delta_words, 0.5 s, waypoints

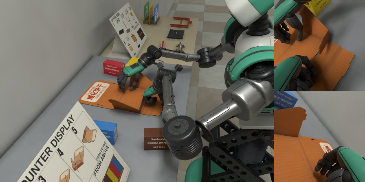R -51 660 1021, -25 96 -12, -86 -27 -42, 26, tips 15 28 123, 21 68 125, 4 69 125, -12 68 121, -28 71 109. L 92 680 915, 23 97 1, 69 -15 -71, 30, tips 16 -15 107, 16 -76 107, 6 -44 74, -10 -41 66, -21 -39 60. Base. Camera 683, 0 55 83, 100 1 0

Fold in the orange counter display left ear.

R down 19 tipright 1 open 17t502483503i500500500m500500500l500500500 L left 12 up 16 away 2 tipnear 18 tipright 18 close 1t500498499i499499500m500501501r500501500l500500500 B500500500
